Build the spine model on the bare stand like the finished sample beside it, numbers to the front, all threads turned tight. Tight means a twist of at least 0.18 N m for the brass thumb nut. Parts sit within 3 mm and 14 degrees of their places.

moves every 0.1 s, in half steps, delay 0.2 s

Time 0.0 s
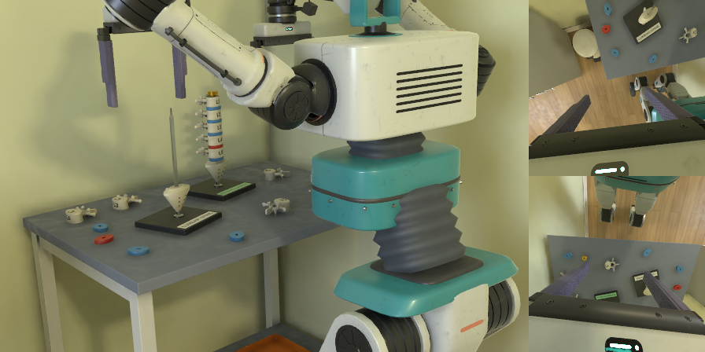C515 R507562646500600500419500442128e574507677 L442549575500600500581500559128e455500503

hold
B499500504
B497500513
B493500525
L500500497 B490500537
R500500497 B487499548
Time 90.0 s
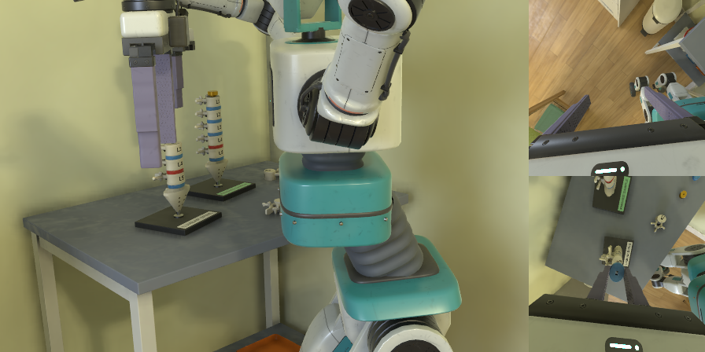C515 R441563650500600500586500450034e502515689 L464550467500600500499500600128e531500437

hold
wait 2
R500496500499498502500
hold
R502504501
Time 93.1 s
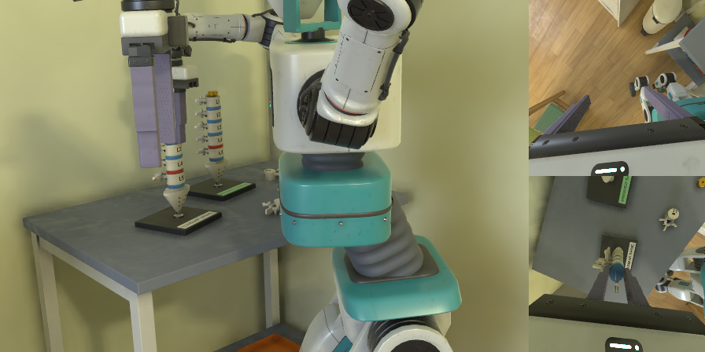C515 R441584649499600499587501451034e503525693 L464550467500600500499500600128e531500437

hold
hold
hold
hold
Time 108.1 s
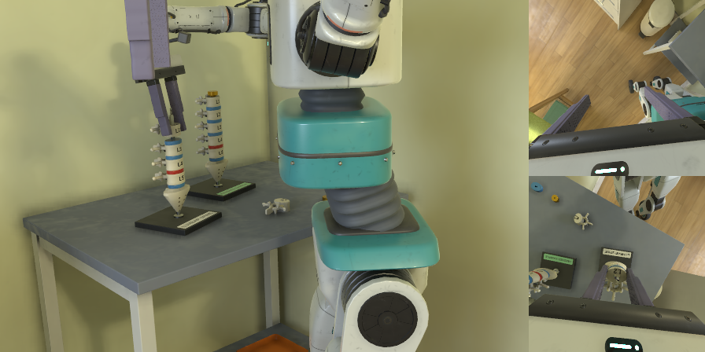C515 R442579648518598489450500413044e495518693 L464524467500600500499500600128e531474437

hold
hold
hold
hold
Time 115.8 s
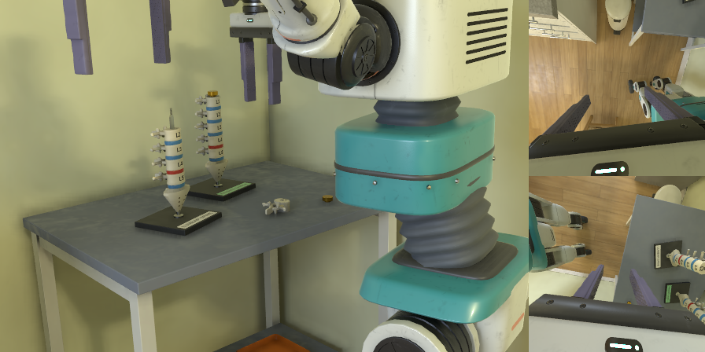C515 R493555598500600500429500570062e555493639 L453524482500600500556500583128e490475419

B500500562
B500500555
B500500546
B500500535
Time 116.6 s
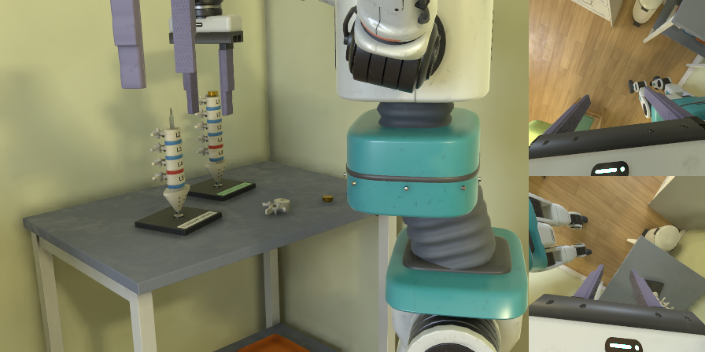C515 R471555570500600500410500544062e516493629 L470524448500600500526500596128e526475400

hold
hold
R501500503
R503502525500502500500
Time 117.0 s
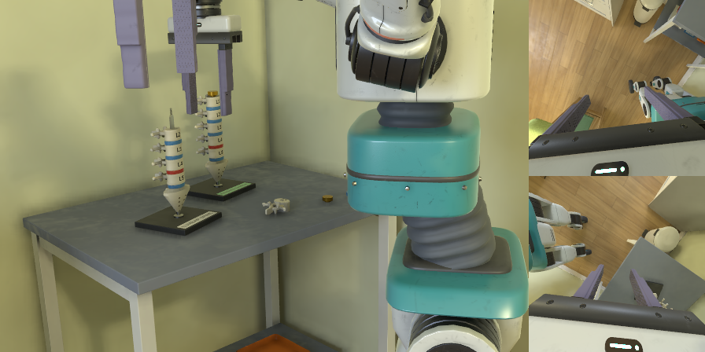C515 R471555570500600500410500543062e516493630 L471524448500600500526500597128e526474400

R508508551
R516520579500504500500
R523530600
R530538607500502500500
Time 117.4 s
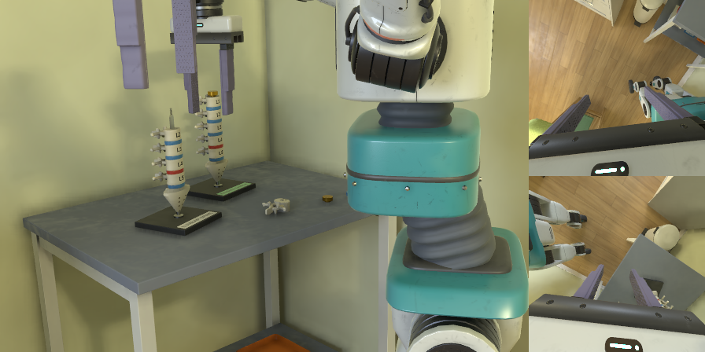C515 R471555575500600500410500544062e519495633 L471524448500600500526500597128e526474400

R534542608501504498500
R537542606501504498500e582530548
R540544604e587526541
R543544601502502501500
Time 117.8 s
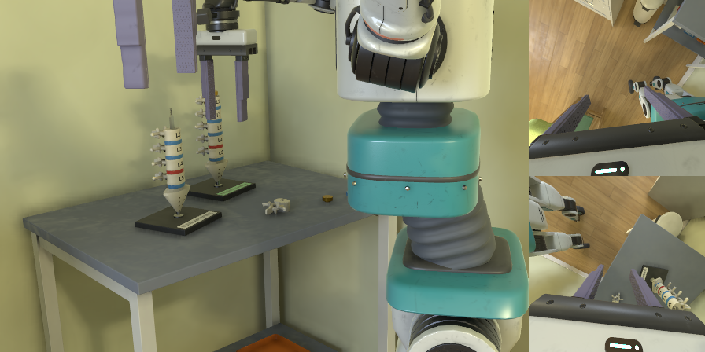C515 R478563598500600500412500547062e535503647 L471524448500600500526500597128e526474400

R546546600500504500500
R549546599501504498500
R551546598503504499500
R555548595
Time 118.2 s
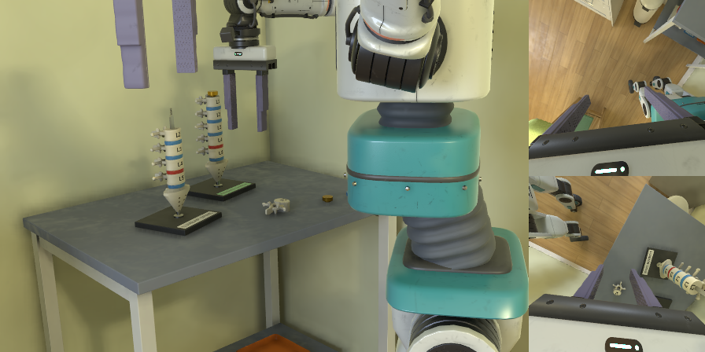C515 R487573621499600499413500549062e555510655 L471524448500600500526500597128e526474400

R558548592500502500500
R560548591500504500500
R563548590503504499493
R564550588
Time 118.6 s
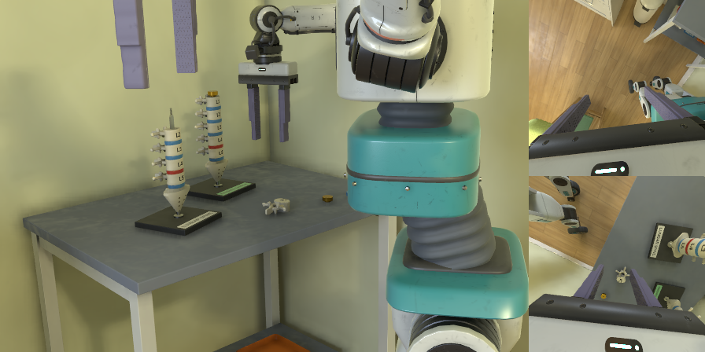C515 R499584642500600499414500550062e574517657 L471524448500600500526500597128e526474400

R566550587500502500500
R570550584500504500500
R571550580
R574550579503504499500e543512485 Le500500500
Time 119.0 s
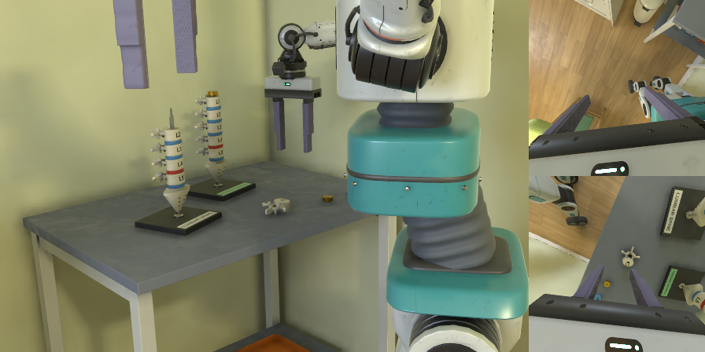C515 R514595662500600499415500552062e588520655 L471524448500600500526500597128e526474400

R577552576
R577552572502502501500
R580552569500504500500
R574550562
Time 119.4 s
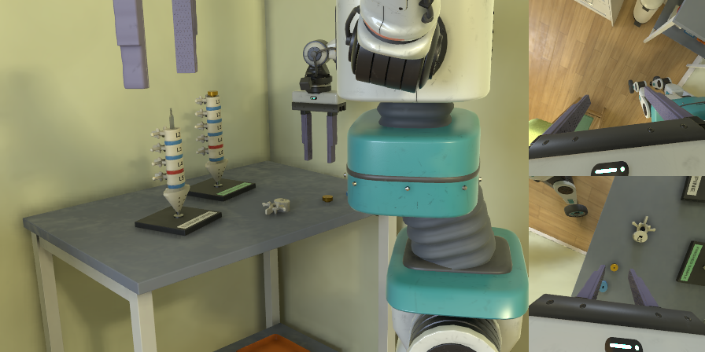C515 R530607680500600500416500554055e598522651 L471524448500600500526500597128e526474400

R569548554502504501500
R552540536
R532528522503502499500
R513514510
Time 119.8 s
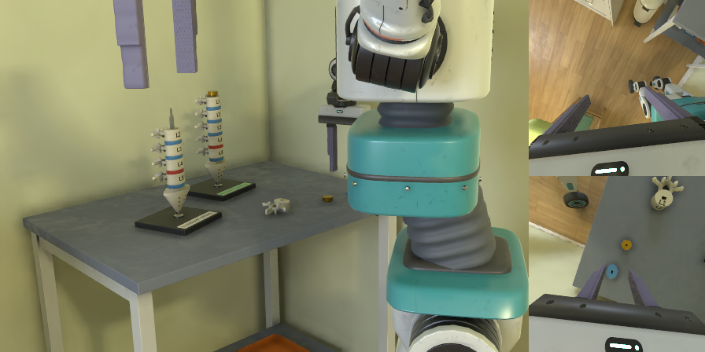C515 R547618694500600499418500557055e601522650 L471524448500600500526500597128e526474400

hold
hold
hold
hold
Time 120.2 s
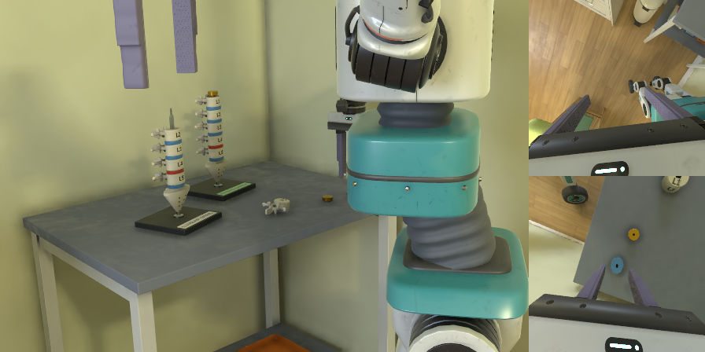C515 R552622697500600500418500557055e601522650 L471524448500600500526500597128e526474400

R498516499
R498534499498502499500
R501542498
R500540500
R500532500
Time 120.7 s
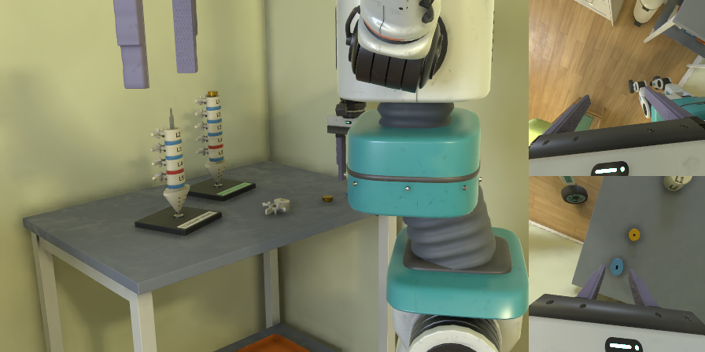C515 R551626696500600500418501558055e599522651 L471524448500600500526500597128e526474400

R500522500
hold
R500504500
hold
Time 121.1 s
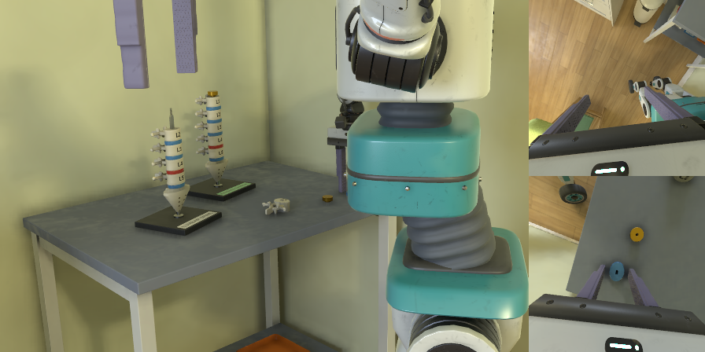C515 R551633696500600499419501558055e594522653 L471524448500600500526500597128e526474400

hold
R500498500500500500460
R500498500500500500460
R500500500500500500460
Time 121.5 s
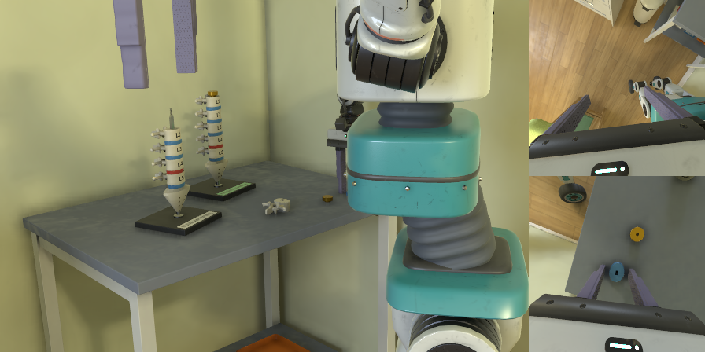C515 R551633696500600500419501558055e594522653 L471524448500600500526500597128e526474400

hold
R500500500500500500462
hold
R500496500
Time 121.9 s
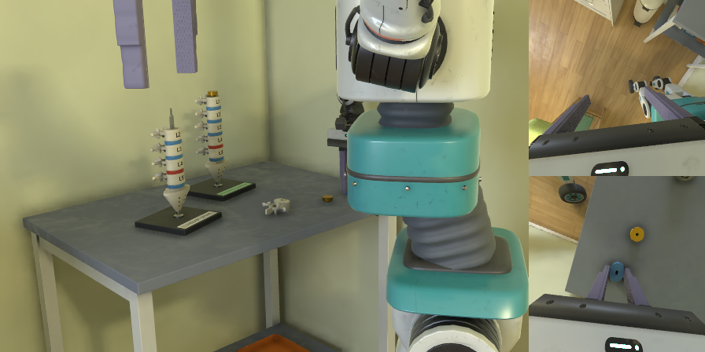C515 R551633696500600500419501558034e594522653 L471524448500600500526500597128e526474400

R500476500
R495452496
R471434486499498502500
R441426474
R423426467500498500500
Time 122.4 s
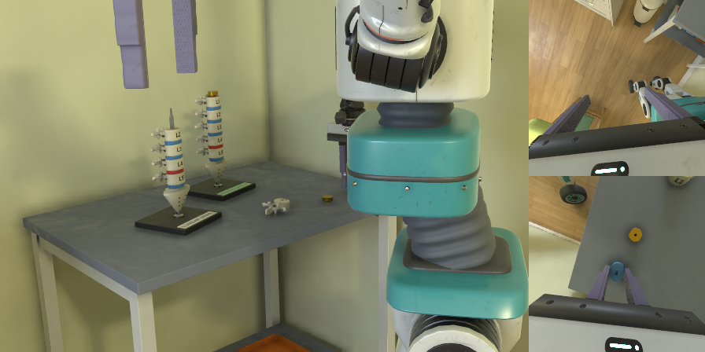C515 R551628696500600500419500558034e597521652 L471524448500600500526500597128e526474400

R414430463
R410434462500498500500
R408438461500496500500
R406438460
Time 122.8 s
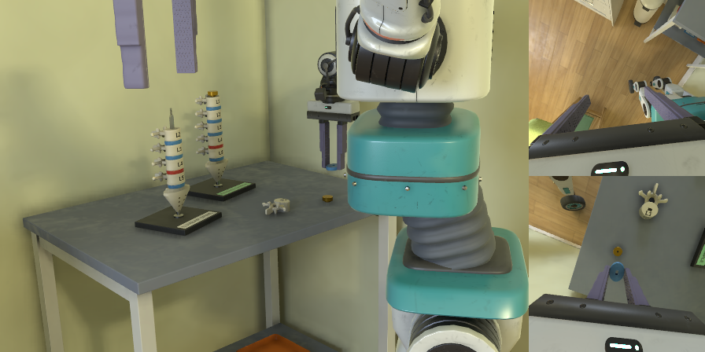C515 R535611689499600500418500557034e597521652 L471524448500600500526500597128e526474400

R406438460
R408440461498498499500
R406440460
R406440460500498500500
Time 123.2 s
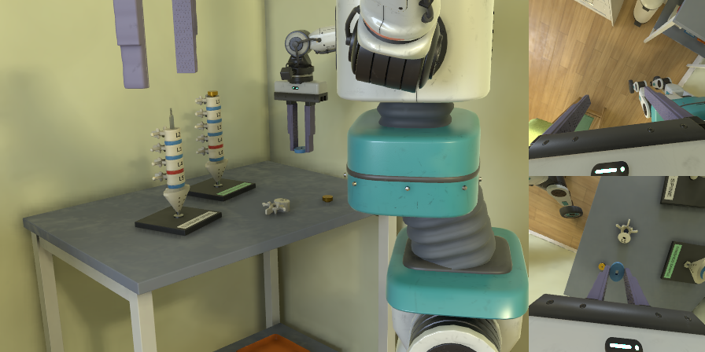C515 R515597680500600500417500555034e585520655 L471524448500600500526500597128e526474400

R406442460e418478501
R406442460500498500500e415476496
R404442459e409474490
R404446459502498501500
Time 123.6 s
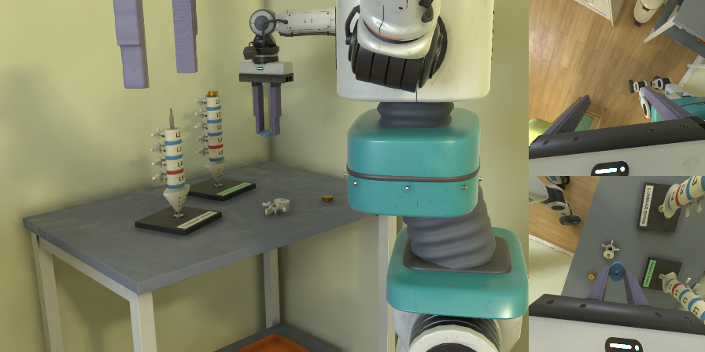C515 R494584672500600500416500554034e567516657 L471524448500600500526500597128e526474400

R404446459
R402448459499498502500
R402450459499496502500
R406454460
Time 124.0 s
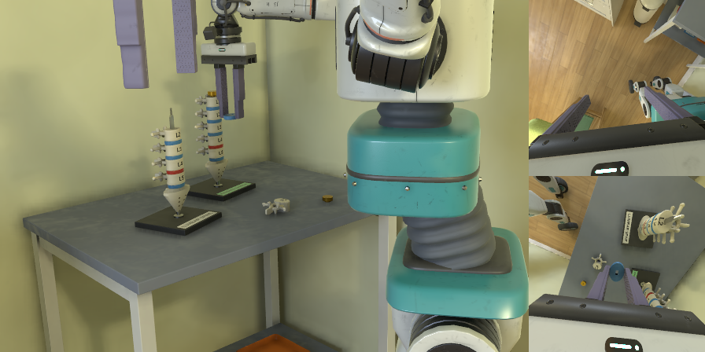C515 R472571662500600500415500553034e546511653 L471524448500600500526500597128e526474400

R412462462502498501500
R423474467502498501500
R437488475
R457502483
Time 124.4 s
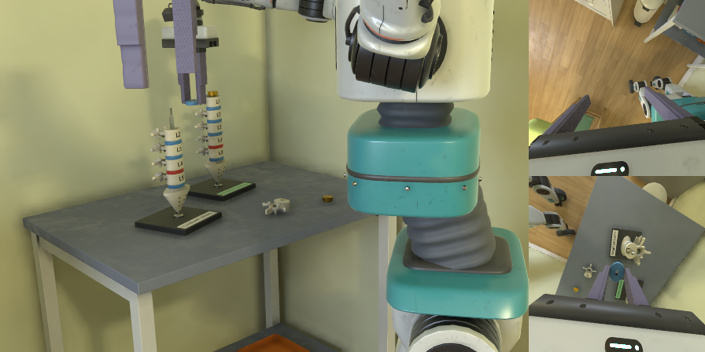C515 R452561653500600499414501551034e525506642 L471524448500600500526500597128e526474400

R476510490
R488508497
R496504500500498500500
hold
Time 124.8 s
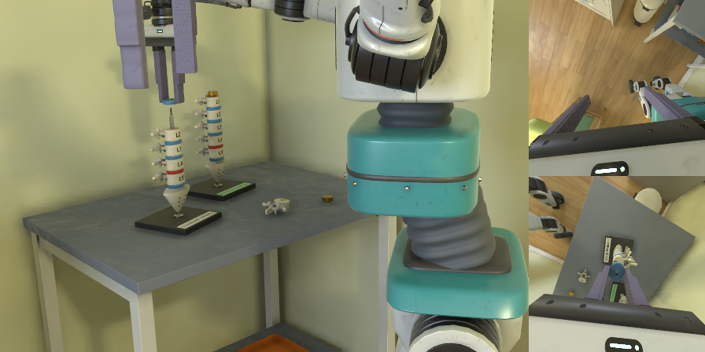C515 R442561649500600500414500551034e514505632 L471524448500600500526500597128e526474400

hold
hold
R502504501
R500508500
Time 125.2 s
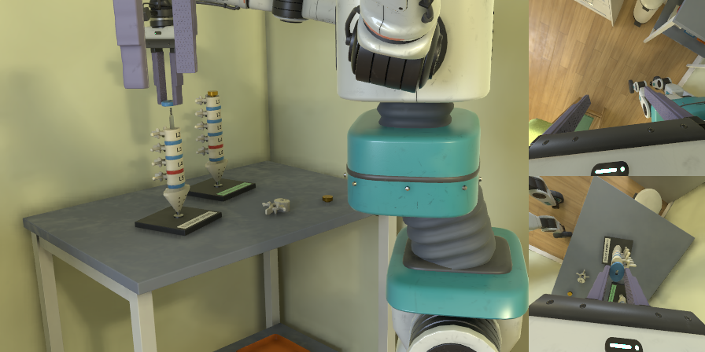C515 R441561649500600500413500550034e513505631 L471524448500600500526500597128e526474400

R500510500500502500500
R501510498
R500512500
R500512500
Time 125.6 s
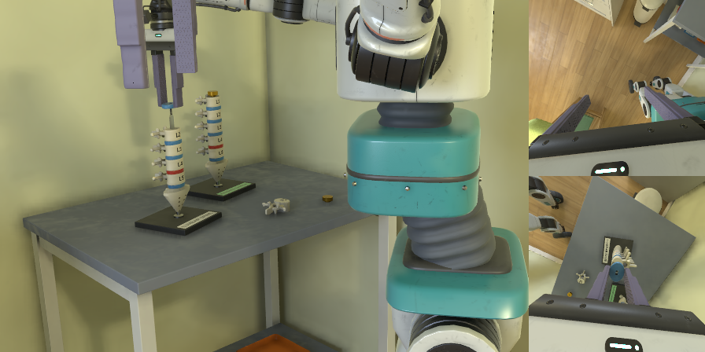C515 R441563649500600500414500551034e513506632 L471524448500600500526500597128e526474400

R500510500
R500510500
R500510500
R500510500
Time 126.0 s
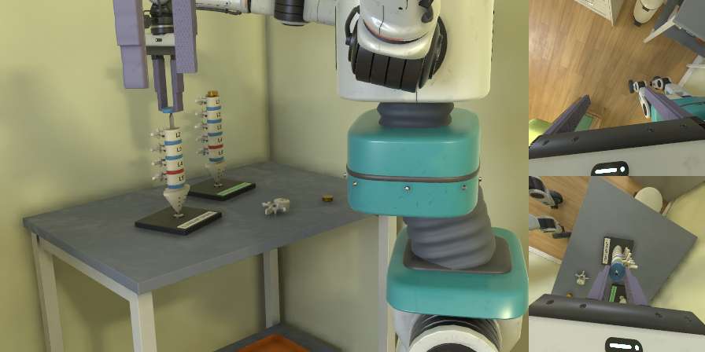C515 R441565649500600500414500551034e514507632 L471524448500600500526500597128e526474400

R500510500
R500512500
R500512500
R500510500
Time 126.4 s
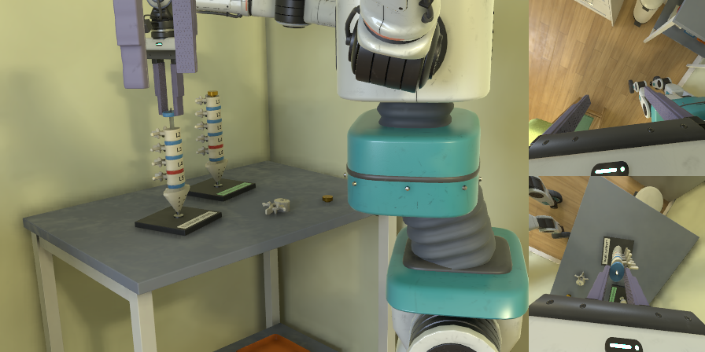C515 R441568649500600500414500551034e514508633 L471524448500600500526500597128e526474400

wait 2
R500500500
hold
R500502500
R500508500
R500516500
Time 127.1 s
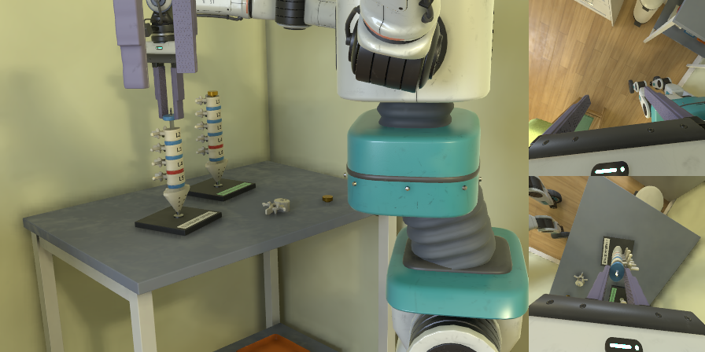C515 R441569649500600500414500551034e514509633 L471524448500600500526500597128e526474400

R500522500
R500522500
R502518501
R502512501500500500517
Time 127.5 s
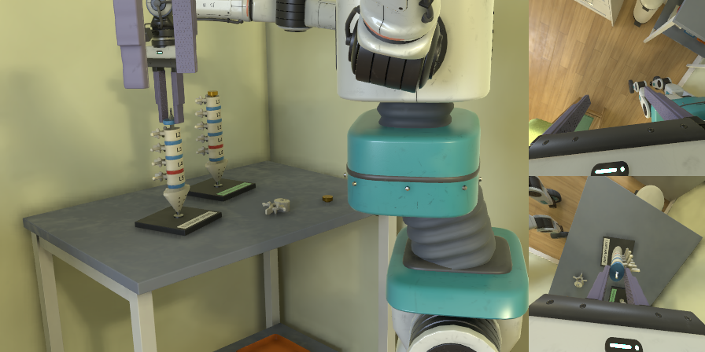C515 R441573649500600500414500551034e514511634 L471524448500600500526500597128e526474400

hold
hold
hold
hold
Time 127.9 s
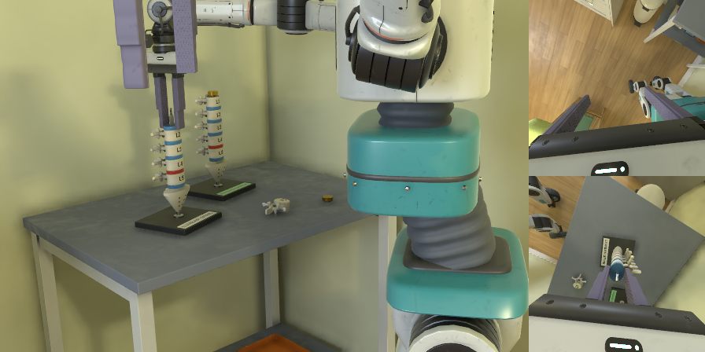C515 R441575649500600500414500551034e515512634 L471524448500600500526500597128e526474400

hold
hold
hold
R498472499
R500440500
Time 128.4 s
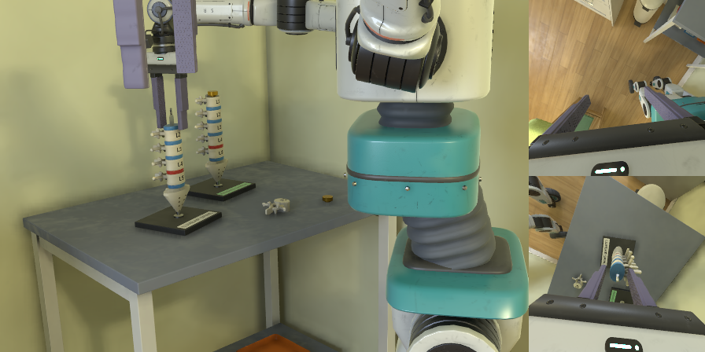C515 R441575649500600500414500551051e515512634 L471524448500600500526500597128e526474400

R504408500
R514396503500502500500
R544426513500506500500
R578474525500508500500
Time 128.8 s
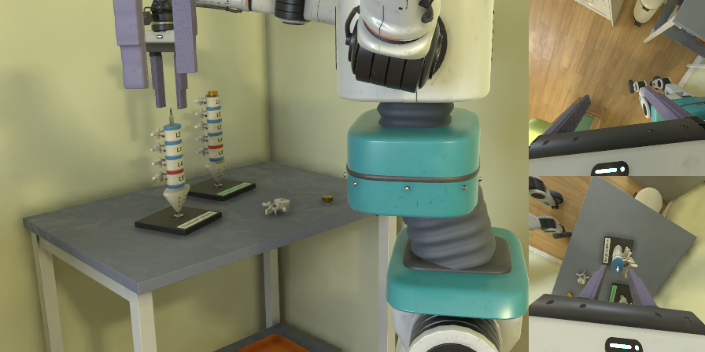C515 R442560649500600500414500551051e514507633 L471524448500600500526500597128e526474400

R595526532500508500500e604510580
R596566530498508499500
R589588525498506499500
R585594523498506499512
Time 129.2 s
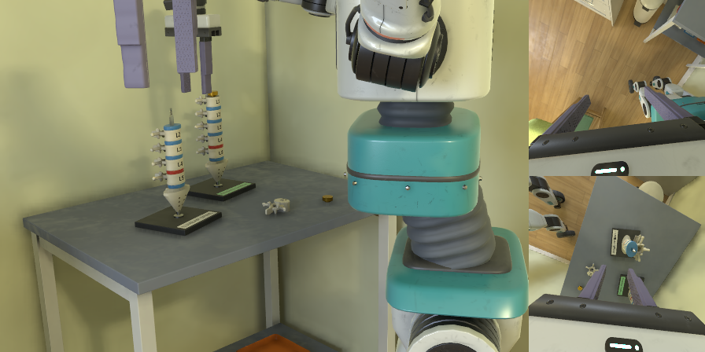C515 R458558654499600501417499556051e529503644 L471524448500600500526500597128e526474400

R581596524498506499500
R576598524499506497500
R574600521499504497500
R572602520500504500500
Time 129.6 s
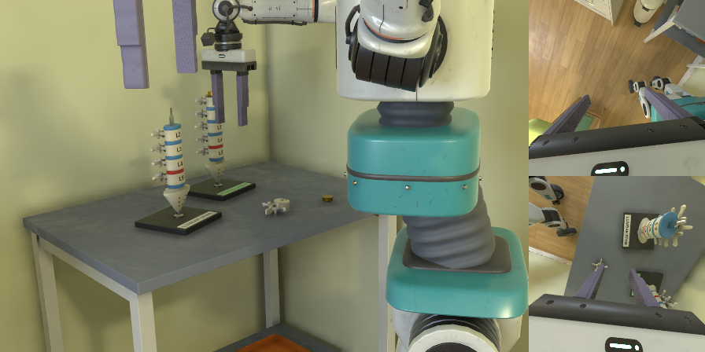C515 R477579660499600500420499560063e550513654 L471524448500600500526500597128e526474400

R571602522500506500500
R569604521500506500500
R562600518500504500500
R552590516500504500500
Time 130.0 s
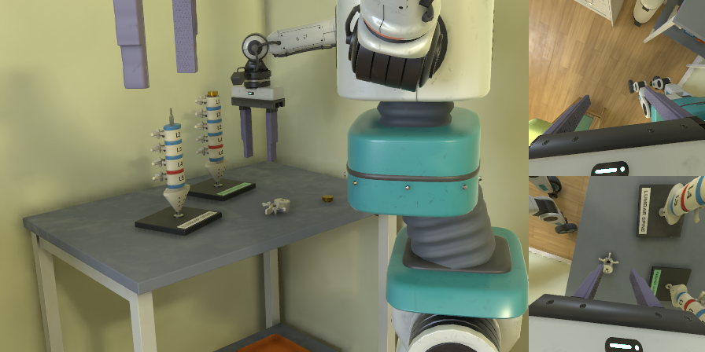C515 R493602665500600500422500563063e565519657 L471524448500600500526500597128e526474400

R536570512500504500500
R523548507500504500500
R512526503
hold
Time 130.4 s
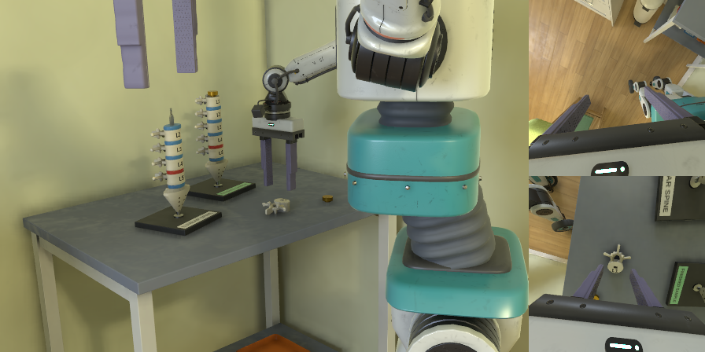C515 R503620668500600500424500565063e571523657 L471524448500600500526500597128e526474400

hold
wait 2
R498514499
R498532499497500501500
R500540500e485504500
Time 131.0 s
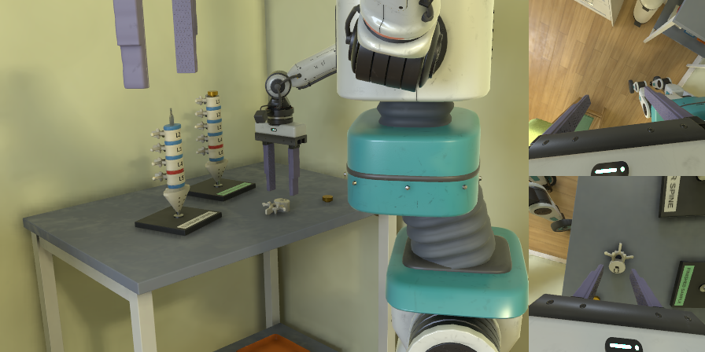C515 R504622668500600500424500566063e571523657 L471524448500600500526500597128e526474400

R500540500e483504500
R498530499
R501522498
hold
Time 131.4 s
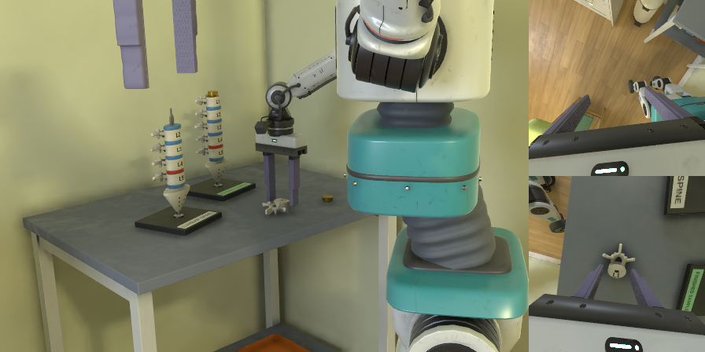C515 R504630668500600499425500566063e568525657 L471524448500600500526500597128e526474400

R500502500
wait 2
R500500500500500500460
R500500500500500500460
R500500500500500500460
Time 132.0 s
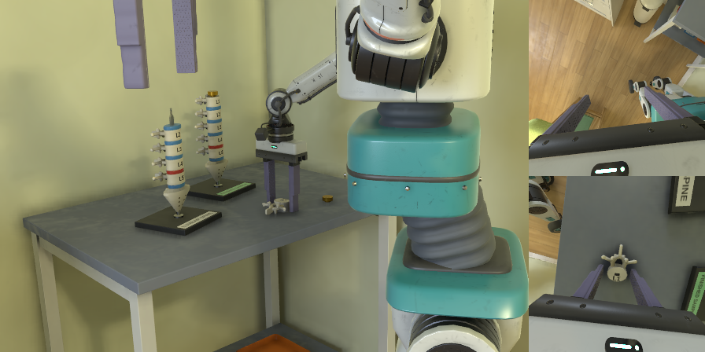C515 R504633668500600499424500566063e567525657 L471524448500600500526500597128e526474400

hold
R500500500500500500460
R500500500500500500490
R500486500500500500490
R500460500502500501490
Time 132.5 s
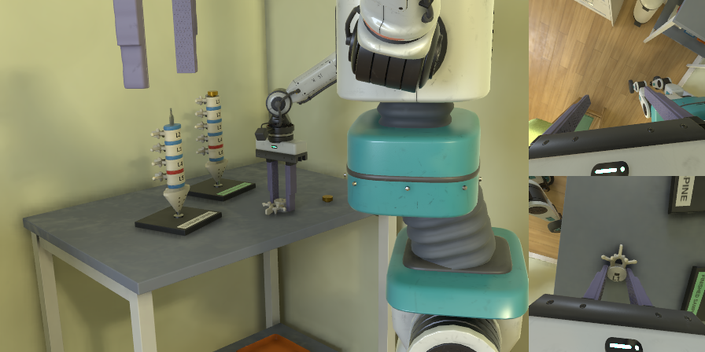C515 R504633668500600499424500566041e567525657 L471524448500600500526500597128e526474400

R496426500502506501500
R488396497500516500500
R477384493498524499500
R464382488499530497500
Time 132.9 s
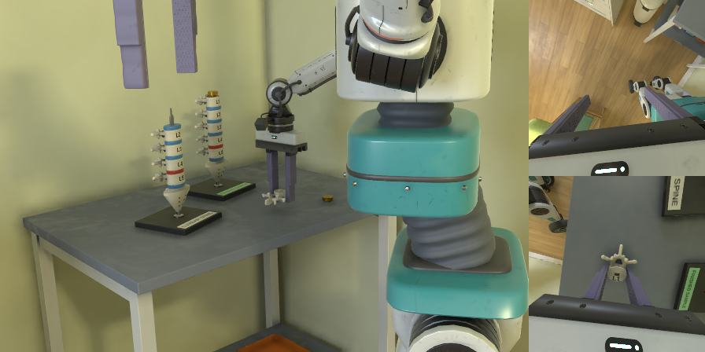C515 R503624668499600500426499567041e571523657 L471524448500600500526500597128e526474400

R450384484499534497500
R438390482500538500500e451476498
R433396480500540500500e437468496
R425400478500540500500e429472493
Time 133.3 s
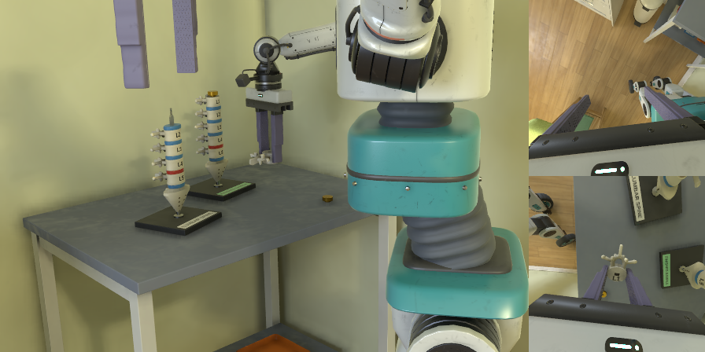C515 R496598665499600500442500582041e570519657 L471524448500600500526500597128e526474400

R419404476500544500500e419472487
R416410473501546498500e408462478
R410416472500548500500
R403424472502550501500
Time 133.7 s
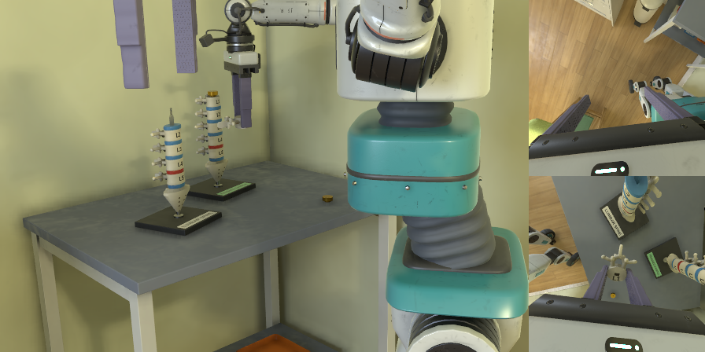C515 R480575661500600500471500596041e555513655 L471524448500600500526500597128e526474400

R400434471502554501500
R398448470502558501500
R408474472502554501500
R426506479502548501500
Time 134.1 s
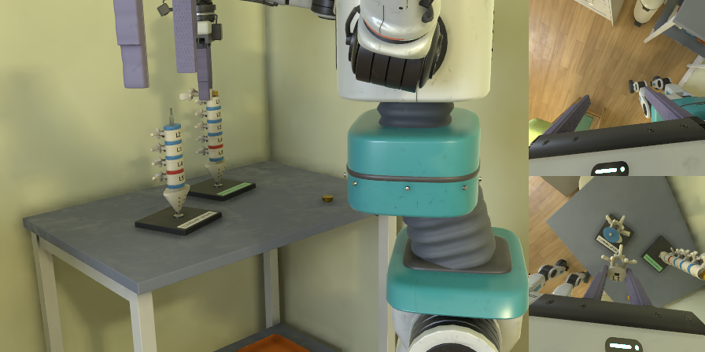C515 R458558654500600500510500599041e532504646 L471524448500600500526500597128e526474400

R452526490501538503500
R477534497501524503500
R493526501502512501500
R497512501
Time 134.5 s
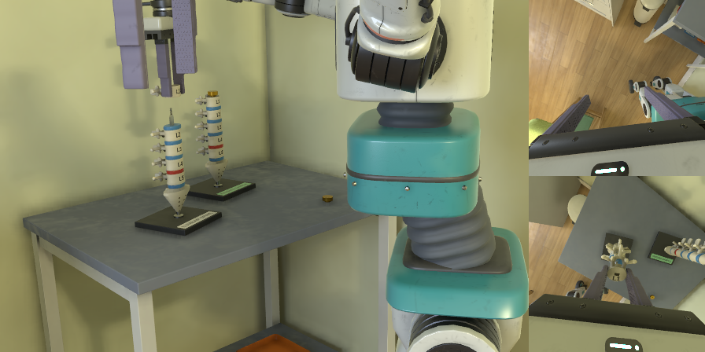C515 R442557649500600500545500589041e514503632 L470524448500600500526500597128e526474400

hold
hold
hold
R502500501
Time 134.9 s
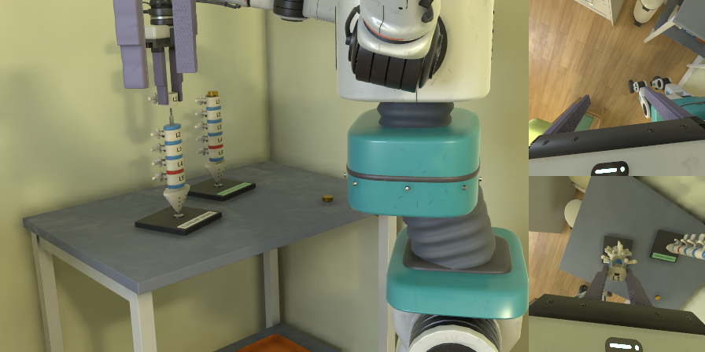C515 R441560649500600501550500587041e513505632 L471524448500600500526500597128e526474400

hold
R500504500497500501500
R498508499
R498510499
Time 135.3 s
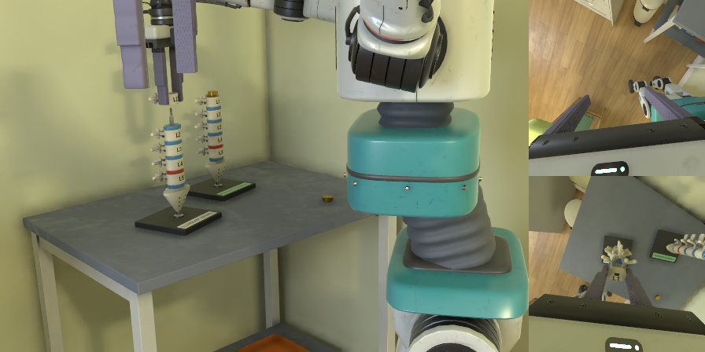C515 R441561649500600500550500587041e514505632 L471524448500600500526500597128e526474400

R498510499
R500510500
R500512500
R500512500
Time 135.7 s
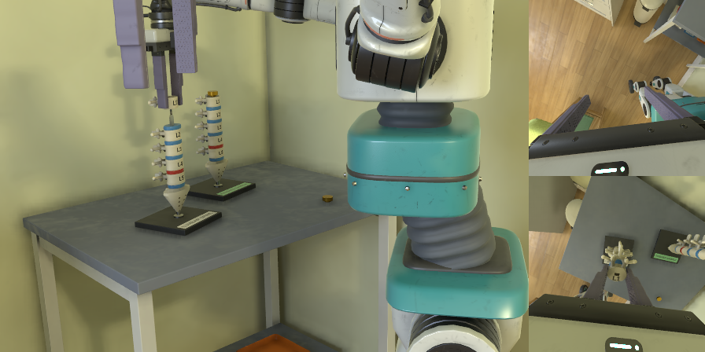C515 R441563649500600499550501587041e514506632 L471524448500600500526500597128e526474400

R500510500
R500510500
R500510500
R500510500
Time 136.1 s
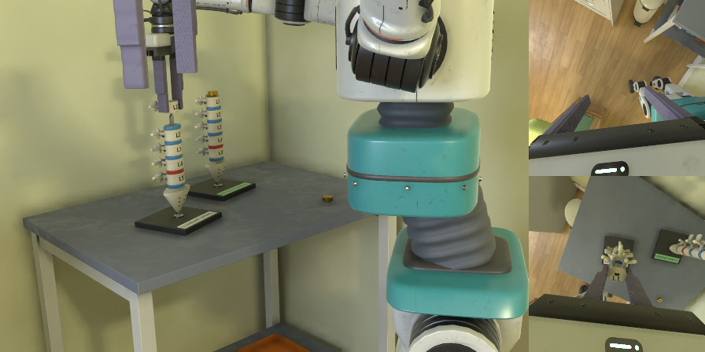C515 R441565649500600499550501587041e514507633 L471524448500600500526500597128e526474400

R500510500
R500510500
R500510500
hold
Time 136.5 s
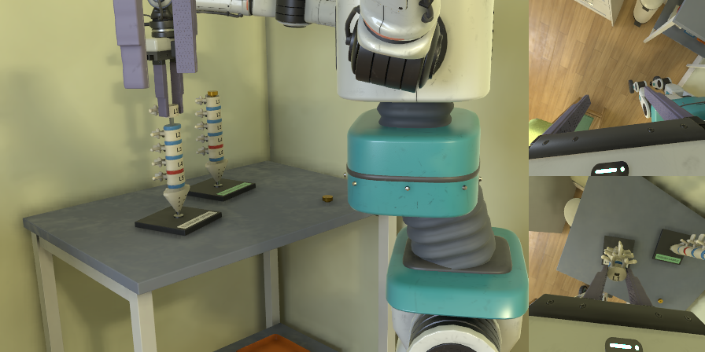C515 R441568649500600499550501587041e514508633 L471524448500600500526500597128e526474400

hold
R500500500
hold
R500502500
R500510500
R500516500
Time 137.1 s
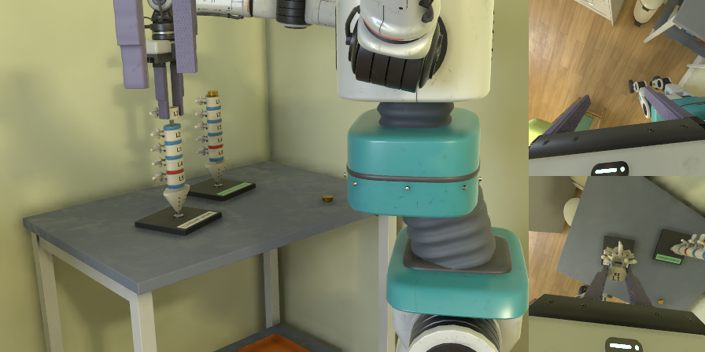C515 R441569649500600499550501587041e515509634 L471524448500600500526500597128e526474400

R500516500
R500512500502500501518
R500506500
R500502500
